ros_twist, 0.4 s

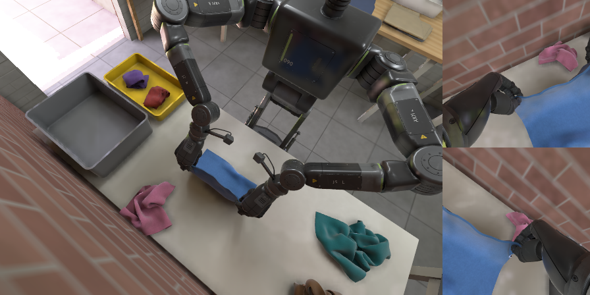R 532 -110 148, 0 5 -100, 100 1 0, 0, tips 16 46 122, 16 59 126, 3 52 125, -12 49 122, -27 51 109. L 531 104 148, 0 -30 -95, -100 0 0, 0, tips 17 -47 122, 24 -55 126, 4 -53 125, -13 -48 122, -27 -50 109. Base. Camera 721 93 892, -38 -20 -90, -59 80 7

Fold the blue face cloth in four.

right_twist: {linear: {x: 0.065, y: -0.001, z: -0.053}, angular: {x: 0.01, y: 0.01, z: 0.00}}
right_gripper: {position: 0.000}
right_thumb: {thumb_x: 0.000, thumb_y: 0.000, thumb_z: 0.000}
right_index: {index_x: 0.000, index_y: 0.000, index_z: 0.000}
right_middle: {middle_x: 0.000, middle_y: 0.000, middle_z: 0.000}
right_ring: {ring_x: 0.000, ring_y: 0.000, ring_z: 0.000}
right_little: {little_x: 0.000, little_y: 0.000, little_z: 0.000}
left_twist: {linear: {x: 0.066, y: 0.000, z: -0.053}, angular: {x: 0.00, y: 0.01, z: 0.00}}
left_gripper: {position: 0.000}
left_thumb: {thumb_x: 0.000, thumb_y: 0.000, thumb_z: 0.000}
left_index: {index_x: 0.000, index_y: 0.000, index_z: 0.000}
left_middle: {middle_x: 0.000, middle_y: 0.000, middle_z: 0.000}
left_ring: {ring_x: 0.000, ring_y: 0.000, ring_z: 0.000}
left_little: {little_x: 0.000, little_y: 0.000, little_z: 0.000}
cmd_vel: {linear: {x: 0.000, y: 0.000}, angular: {z: 0.000}}
